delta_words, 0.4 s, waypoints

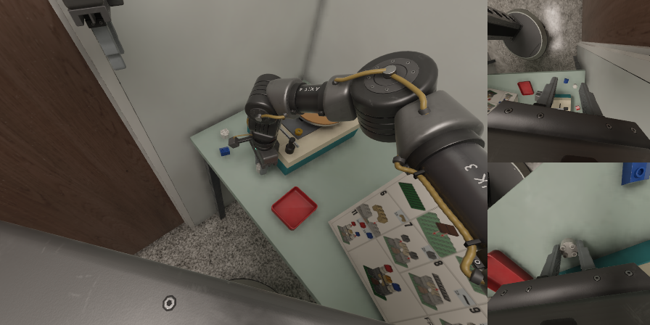R 56 605 405, 0 100 0, -33 0 94, 31. L -230 222 393, 0 100 0, -35 0 94, 42. Base. Camera 626, 0 82 57, 100 0 0

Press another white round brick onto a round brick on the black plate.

R right 1 up 9 near 1 tipaway 0 close 30 L right 0 B500500500
